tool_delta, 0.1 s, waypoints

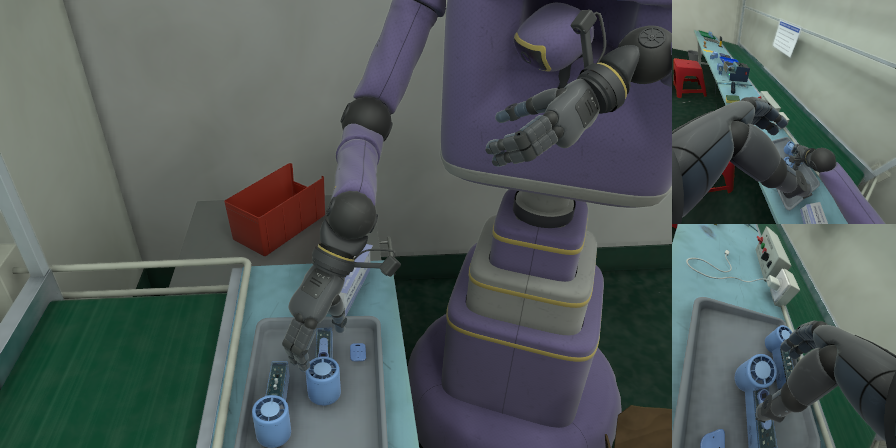R -54 661 624, -2 100 1, -67 -1 -75, 75, tips 17 -5 105, 26 86 107, 7 86 107. L 201 352 687, -82 49 29, 28 -8 96, 75, tips 17 5 105, 26 -86 107, 7 -86 107. Camera 761, -3 58 82, 100 4 0

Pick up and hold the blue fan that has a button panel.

R509506511500500500499i500500500m500500500 L500500500500507499499i500500500m500500500
